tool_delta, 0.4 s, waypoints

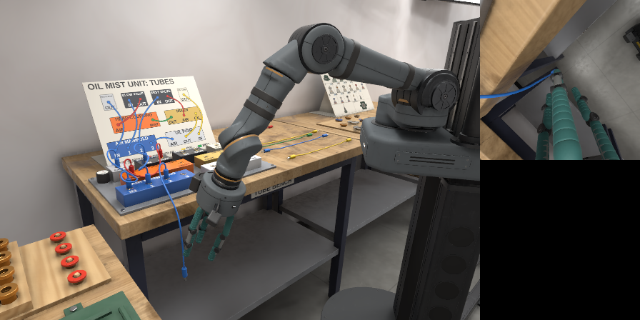R -99 458 660, -33 94 12, 75 19 64, 55. Base. Camera 1184, 0 33 94, 100 0 0

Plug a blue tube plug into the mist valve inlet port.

R506499571499500500490
